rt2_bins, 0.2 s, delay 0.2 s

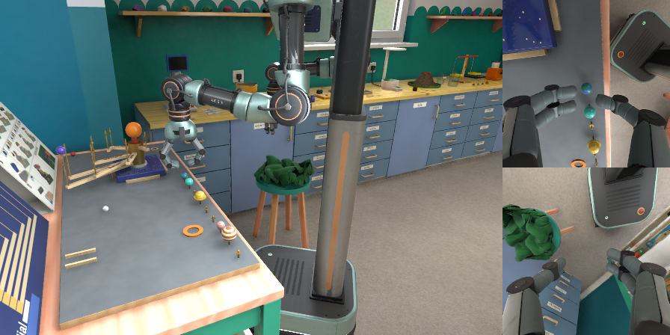R 174 -254 46, 0 -3 -100, 13 99 -3, 60, tips 0 -39 146, 12 38 146, -12 38 146. L 353 283 66, 0 0 -100, -87 -49 0, 24, tips 0 21 130, 12 -20 131, -12 -20 131. Base. Camera -64 1181 477, 21 -90 -39, -97 -23 1

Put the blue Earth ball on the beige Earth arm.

0 128 128 128 128 128 128 134 128 128 128 128 128 128 128 128 128 129 128 120 128 128 128 208 128 128 128 128 128 128 128 128 128 128 128 128
